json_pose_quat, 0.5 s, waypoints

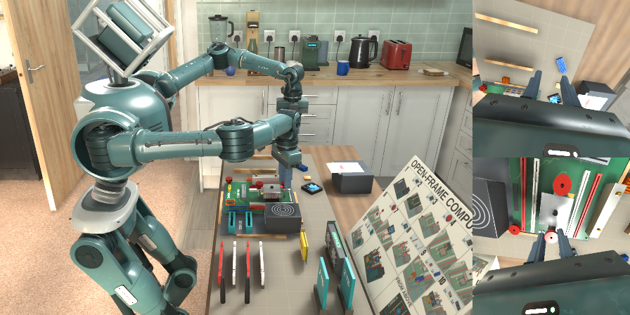R 511 7 91, 1 0 -100, -40 92 0, 24. L 554 268 167, 1 0 -100, 100 0 1, 38. Base. Camera 376 -1080 683, -2 91 -42, 100 2 0
{"right": {"position": [0.511, 0.007, 0.091], "rotation": [0.006, -0.203, 0.979, -0.001], "gripper": 0.024}, "left": {"position": [0.554, 0.268, 0.167], "rotation": [0.003, 0.706, 0.708, 0.005], "gripper": 0.038}, "base": [0.000, 0.000, 0.000]}

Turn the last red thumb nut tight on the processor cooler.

{"right": {"position": [0.512, 0.006, 0.091], "rotation": [0.003, 0.308, 0.951, -0.001], "gripper": 0.018}}
